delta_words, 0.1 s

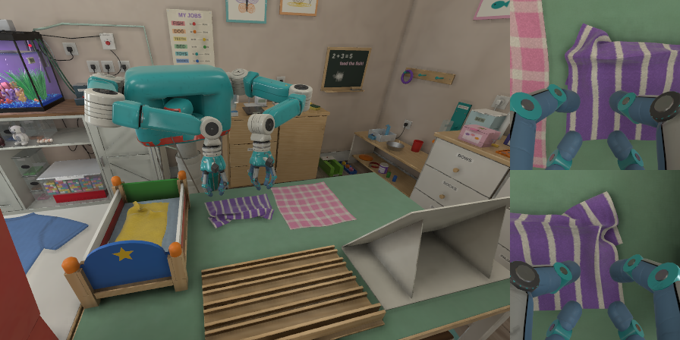R -124 459 652, 5 98 -21, -85 15 50, 34, tips 0 -24 123, 24 0 123, 0 24 123, -24 0 123. L 38 458 693, 5 97 -22, -52 -16 -84, 34, tips 0 24 123, 24 0 123, 0 -24 123, -23 0 123. Base. Camera 546, 1 50 87, 100 -3 0

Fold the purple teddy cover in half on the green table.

R left 3 up 1 away 7 tipnear 1 close 1t500500500i501500500m500500500r500500500 L left 2 up 2 away 8 tipnear 1 close 1t500501500i501500500m500500500r500500500 B500500500
